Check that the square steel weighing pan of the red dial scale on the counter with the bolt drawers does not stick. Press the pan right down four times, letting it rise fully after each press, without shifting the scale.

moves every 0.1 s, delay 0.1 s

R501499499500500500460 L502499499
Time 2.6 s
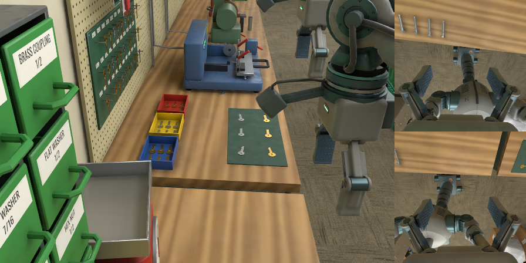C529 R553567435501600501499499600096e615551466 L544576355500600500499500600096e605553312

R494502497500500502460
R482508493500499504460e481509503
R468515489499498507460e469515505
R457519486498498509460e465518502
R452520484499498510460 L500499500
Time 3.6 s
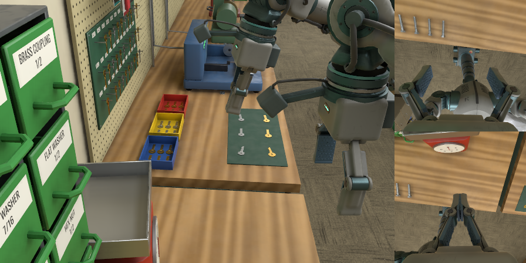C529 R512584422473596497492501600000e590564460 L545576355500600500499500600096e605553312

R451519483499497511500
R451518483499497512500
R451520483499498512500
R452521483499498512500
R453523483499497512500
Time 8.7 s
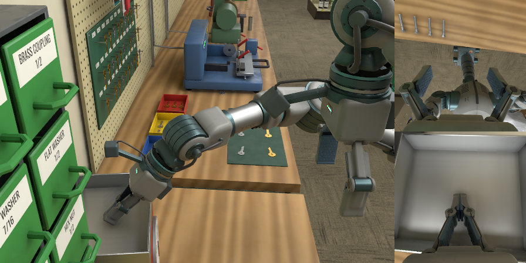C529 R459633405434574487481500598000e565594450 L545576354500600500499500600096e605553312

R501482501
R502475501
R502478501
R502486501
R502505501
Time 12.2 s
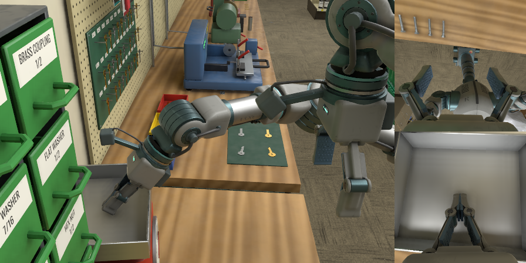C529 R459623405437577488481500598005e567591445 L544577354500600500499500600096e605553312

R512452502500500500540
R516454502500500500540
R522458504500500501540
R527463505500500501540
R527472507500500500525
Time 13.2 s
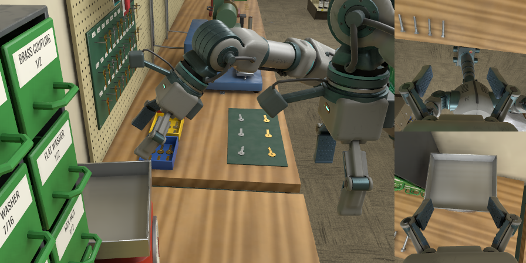C529 R474592408437576488481500598096e576577450 L545576355500600500499500600096e605553312

hold
hold
hold
hold
hold
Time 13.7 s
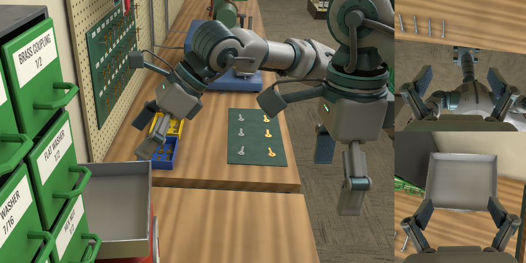C529 R474593408437576488481500598096e576577450 L545576355500600500499500600096e605553312

hold
hold
hold
hold
hold
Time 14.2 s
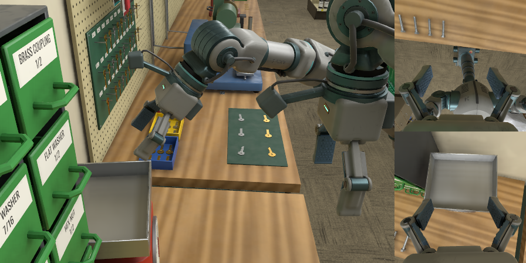C529 R474593408437576488481500598096e576577450 L545576355500600500499500600096e605553312

done
